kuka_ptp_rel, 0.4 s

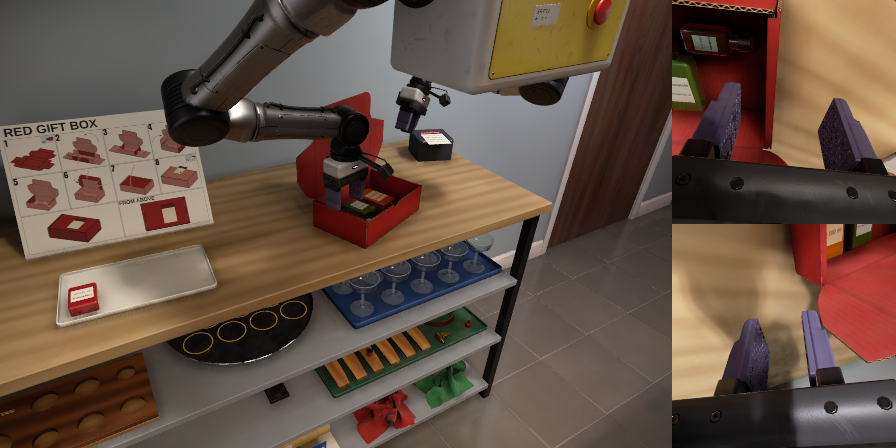R joints 28 36 -35 82 72 -88 3, 493 -253 177, -16 45 -88, -30 83 47, 30. L joints 47 30 -100 112 42 -78 105, 302 76 124, 1 -1 -100, -24 97 -1, 66. Torso joints 620. Base. Camera -481 600 622, 72 -46 -52, -53 -85 2

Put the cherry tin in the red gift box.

L: PTP_REL {A1 -0.61, A2 15.97, A3 -4.31, A4 8.63, A5 -5.01, A6 6.69, A7 -6.53}
